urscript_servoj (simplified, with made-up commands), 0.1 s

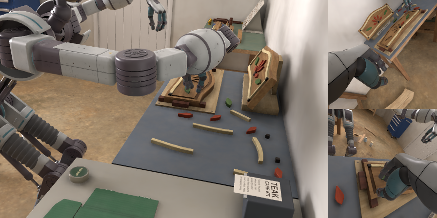R joints 129 25 -88 83 128 -85 -78, 714 41 84, 0 0 -100, -71 70 -1, 32, tips 21 32 153, 34 84 155, 9 85 155. L joints 147 111 -86 104 111 -84 -34, 454 682 175, 0 0 -100, -86 51 0, 19, tips 21 -38 154, 34 -77 155, 9 -77 155. Torso joints 274. Camera 721 -1272 609, -9 89 -44, 99 12 6
right: servoj([2.2496, 0.4364, -1.5372, 1.4537, 2.2271, -1.4801, -1.3539])
right: rq_move(186)
right: set_thumb([0.021, 0.032, 0.153])
right: set_index([0.034, 0.084, 0.155])
right: set_middle([0.009, 0.085, 0.155])
left: servoj([2.5630, 1.9377, -1.4954, 1.8170, 1.9289, -1.4671, -0.6004])
left: rq_move(215)
left: set_thumb([0.021, -0.038, 0.154])
left: set_index([0.034, -0.077, 0.155])
left: set_middle([0.009, -0.077, 0.155])
set_torso([0.274])

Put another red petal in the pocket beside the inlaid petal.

right: servoj([2.2543, 0.6149, -1.5499, 1.5942, 2.1904, -1.3164, -1.1297])
right: rq_move(185)
right: set_thumb([0.022, 0.032, 0.153])
right: set_index([0.034, 0.085, 0.155])
right: set_middle([0.009, 0.084, 0.155])
left: servoj([2.5614, 1.9386, -1.4983, 1.8180, 1.9270, -1.4651, -0.6017])
left: rq_move(214)
set_torso([0.275])
